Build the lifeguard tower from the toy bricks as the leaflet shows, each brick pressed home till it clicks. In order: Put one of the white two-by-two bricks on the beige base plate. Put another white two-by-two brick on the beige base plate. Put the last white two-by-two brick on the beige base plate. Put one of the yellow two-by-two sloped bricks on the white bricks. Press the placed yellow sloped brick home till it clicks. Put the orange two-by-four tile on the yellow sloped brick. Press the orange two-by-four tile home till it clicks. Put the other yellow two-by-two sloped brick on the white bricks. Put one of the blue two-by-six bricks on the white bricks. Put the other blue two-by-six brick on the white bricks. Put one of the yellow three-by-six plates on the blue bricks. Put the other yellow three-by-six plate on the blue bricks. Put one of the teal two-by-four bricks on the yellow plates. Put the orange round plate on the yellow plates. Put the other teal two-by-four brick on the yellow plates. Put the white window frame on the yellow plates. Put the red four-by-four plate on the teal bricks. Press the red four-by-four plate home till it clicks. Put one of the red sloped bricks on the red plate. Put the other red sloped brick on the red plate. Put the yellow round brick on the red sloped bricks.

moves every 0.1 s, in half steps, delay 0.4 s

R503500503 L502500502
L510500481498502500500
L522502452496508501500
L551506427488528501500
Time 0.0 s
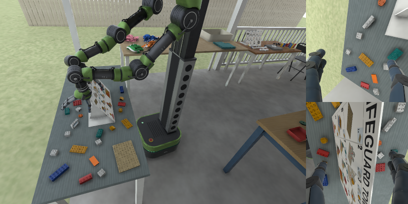C541 R403662461500600500408500461126t500425646i512574647m488574647e443581515 L396662412456588481581548535126t500575645i512426647m488426647e486610450

R502500502 L588510419480556500500
L623518446469580501500
L647522490464596504500
L657524541461602509500
L653522580464602514500
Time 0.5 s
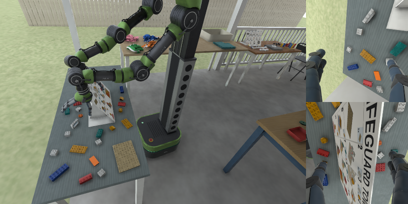C541 R403662461500600500408500461126t500425646i512574647m488574647e443581515 L400662404454587482583549527126t500575645i512426647m488426647e488610448

L643518607467596518500
L630514625472590523500
L617508638477584524500
L605502647483578524500
L588494656487572525500
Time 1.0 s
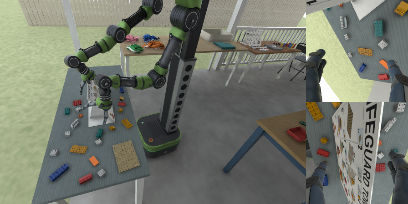C541 R403662461500600500408500461126t500425646i512574647m488574647e443580514 L427666406442581496576553463126t500575645i512426647m488426647e514628457

L575486661491566525500
L562480666493558522500
L550476667496552519500
L538474653499540515500
L527476631500526510500
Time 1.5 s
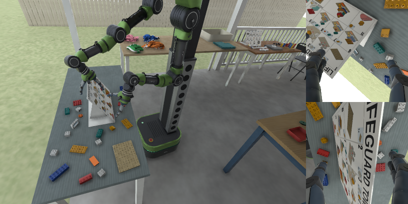C541 R403662461500600500408500461126t500425646i512574647m488574647e443580514 L448667433434573520536554424126t500575645i512426647m488426647e548635477

L517482595
L508490556
L504496526
hold
hold
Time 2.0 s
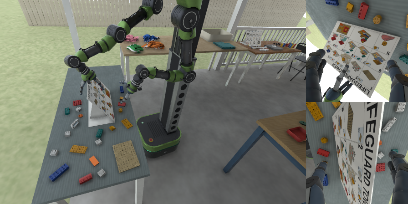C541 R403662462500600500408500461126t500425646i512574647m488574647e443580514 L456662463435567537507553416126t500575645i512426647m488426647e571631485

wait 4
L503502503
hold
hold
hold
R492488473492506508500t500505500i500495500m500495500
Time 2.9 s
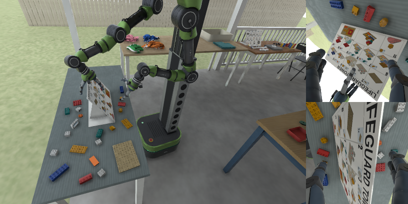C541 R403662461500600500408500461126t500425646i512574647m488574647e443580514 L457661468435566538506554416126t500575645i512426647m488426647e575630483

R482474447483516516500t500512500i500488500m500488500
R484454428477546517500t500511500i500489500m500489500
R491438430478578511500t500511499i500490499m500490499
R498424462482604500500t500511499i500490499m500490499
R502416502485616489500t500511500i500489500m500489500
R506416554490618482500t500512500i500488500m500488500
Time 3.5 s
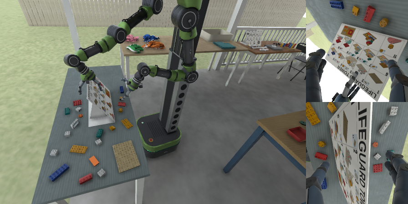C541 R402660457496600496406494465114t500434646i512565647m488565647e444581514 L457661468435566538506554416126t500575645i512426647m488426647e575630483

R512420598497618478500t500513500i500487500m500487500
R522442634503610479500t500512500i500488500m500488500
R531470655508602480500t500503500i500497500m500497500
R539510664509592484500t500514498i500489499m500489499
R545542662510584488500t500502500i500499500m500499500
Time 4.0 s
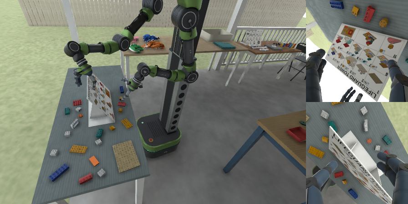C541 R400645453491599491406495533080t500451646i512548647m488548647e449597523 L457661468435566538506554416126t500575645i512426647m488426647e575630483

R549572653506574492500t500515498i500488499m500488499
R553592644505566497500t500498501i500499501m500499501
R554608633504554499500
R556616623502544500500i500503500m500503500
R551610608502530500500i500502500m500502500
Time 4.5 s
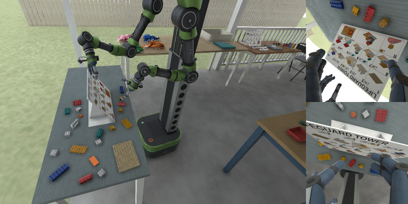C541 R406643482499600498445501584056t500464645i512537646m488537646e459618544 L457661468435566538506554416126t500575645i512426647m488426647e575630483

R545598590500518500500
R532568560
hold
hold
hold
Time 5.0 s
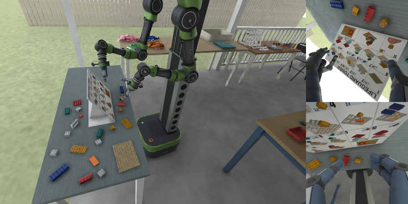C541 R417663507500600500475500597056t500463646i512536647m488536647e481632565 L457661468435566538506554416126t500575645i512426647m488426647e575630483

hold
hold
hold
R500500502
R500492500e500490500 L500492500e500490500
R500476500e500474500 L500476500e500474500
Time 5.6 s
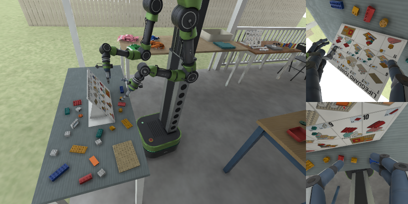C541 R420670512500600500477500597056t500463646i512536647m488536647e489634570 L457661468435566538506554416126t500575645i512426647m488426647e575630483

R500456500e500456500 L500456502e500458500
R502440502e498446498 L502440502e500446500
R502432502e498442498 L502432502e498442500
R502434502e498442498 L502434500e498442500
R500444500e500442500 L500444500e500442500
R500460500e502446502 L500460500e502446502
hold
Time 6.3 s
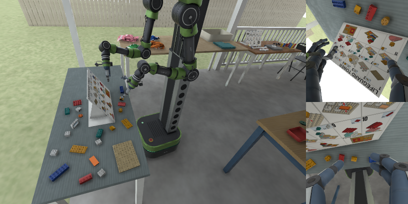C541 R420664512500600500477500597056t500463646i512536647m488536647e489629570 L457656468435566538506554416126t500575645i512426647m488426647e575625483

hold
hold
hold
hold
B501502505
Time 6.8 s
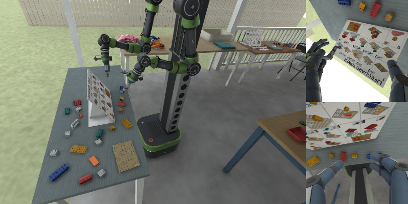C541 R419654512500600500477500597056t500463646i512536647m488536647e489618570 L457645468435566538506554416126t500575645i512426647m488426647e575614483

B503507515
B506513528
B508519540
B510524551
B512529560
B513532568
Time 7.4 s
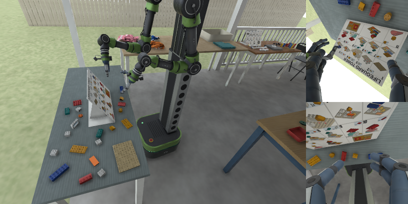C541 R420653510500600499475501597056t500463646i512536647m488536647e488617568 L458645466434566537507554416126t500575645i512426647m488426647e576613482

B514535574
B515537579
B515538581
B515538582
B515538580
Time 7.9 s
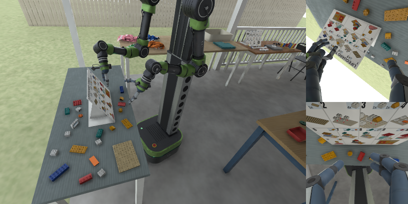C541 R427653473500600500458500591056t500463646i512536647m488536647e484617543 L473645437429566524523554419126t500575645i512426647m488426647e586613476

B514536576
B513533570
B512529563
B511525555
B509520544
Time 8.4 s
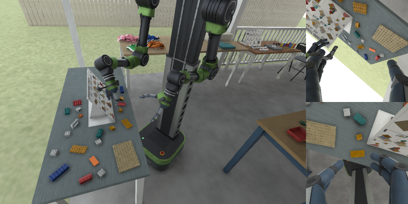C541 R452653421500600500433500575056t500463646i512536647m488536647e485617505 L506645401425566502545554429126t500575645i512426647m488426647e602613470

B507515532
B504510520
B502503510
B507495507
B519486514
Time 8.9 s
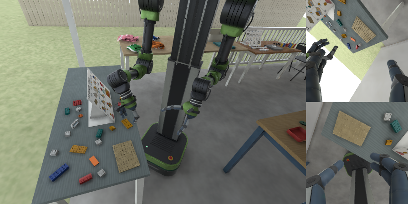C541 R480653389500600500419500559056t500463646i512536647m488536647e494617478 L537645380426566486559554440126t500575645i512426647m488426647e616613469

B532477523
B542470531
B547466535
B549466537
B545468535
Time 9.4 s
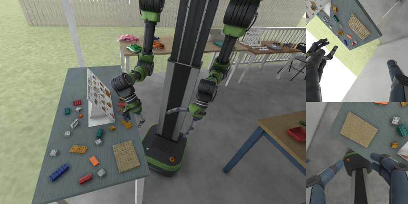C541 R484653382500600499416500554056t500463646i512536647m488536647e493617471 L542644377427565482562554443126t500575645i512426647m488426647e615613468

B539473530
B528480522
B516489512
hold
hold
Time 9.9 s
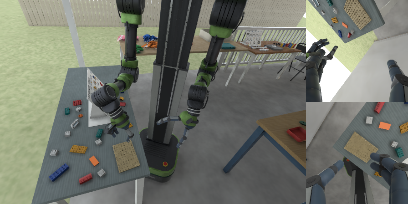C541 R471654357500600500410500543056t500463646i512536647m488536647e471617448 L529645359430566473569554452126t500575645i512426647m488426647e592613460

hold
hold
hold
hold
hold
